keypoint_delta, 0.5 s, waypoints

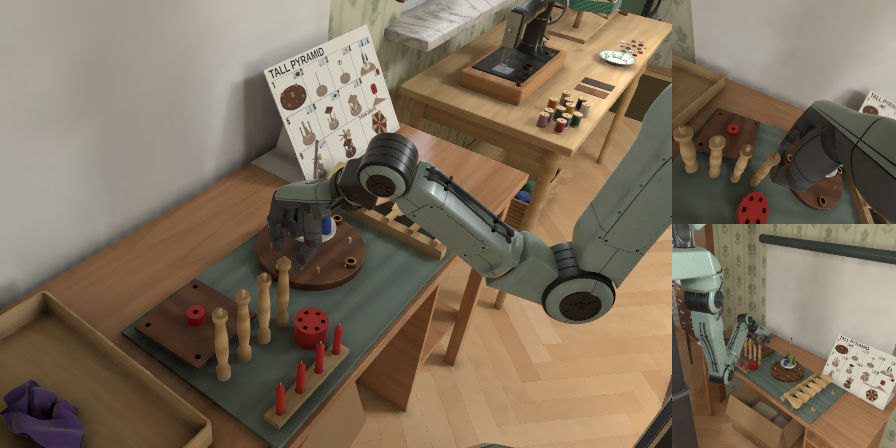R -27 640 722, -16 98 -8, -66 -4 75, 19, tips 19 30 149, 20 82 150, 8 53 89, -13 49 80. Base. Camera 821, 5 62 78, 100 -8 0

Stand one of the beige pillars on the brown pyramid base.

R494538496494500507504501496t500503500i500496500m500500500r500500500 B500500500
